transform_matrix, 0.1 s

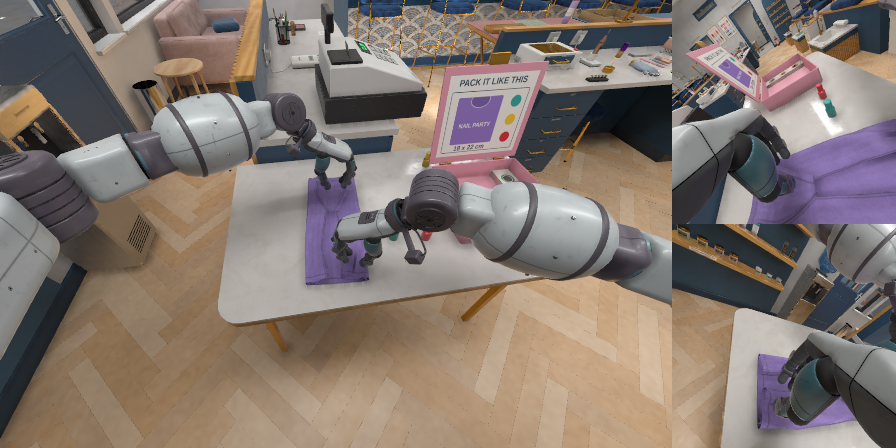R 530 -82 93, 0 1 -100, 46 89 1, 24, tips 21 36 153, 30 80 154, 6 80 154. L 780 -56 117, 0 -1 -100, -19 98 -1, 28, tips 21 -34 153, 30 -82 155, 6 -82 155. Base. Head -5 50. Camera 200 -7 622, 64 -6 -77, -9 -100 0
right matrix: -0.888 0.461 0.003 0.530 0.461 0.888 0.013 -0.082 0.003 0.012 -1.000 0.093; gripper: 0.024; thumb: 0.021 0.036 0.153; index: 0.030 0.080 0.154; middle: 0.006 0.080 0.154
left matrix: -0.982 -0.189 0.004 0.780 -0.189 0.982 -0.012 -0.056 -0.001 -0.012 -1.000 0.117; gripper: 0.028; thumb: 0.021 -0.034 0.153; index: 0.030 -0.082 0.155; middle: 0.006 -0.082 0.155
base: 0.000 0.000 0.000
head: -0.087 0.874

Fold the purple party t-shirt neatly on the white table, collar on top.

right matrix: -0.858 0.514 -0.004 0.530 0.514 0.858 0.022 -0.084 0.015 0.017 -1.000 0.093; gripper: 0.027; thumb: 0.021 0.034 0.153; index: 0.030 0.082 0.154; middle: 0.006 0.083 0.154
left matrix: -0.969 -0.249 0.003 0.770 -0.249 0.968 -0.029 -0.038 0.004 -0.029 -1.000 0.123; gripper: 0.030; index: 0.030 -0.084 0.155; middle: 0.006 -0.083 0.155
head: -0.086 0.874
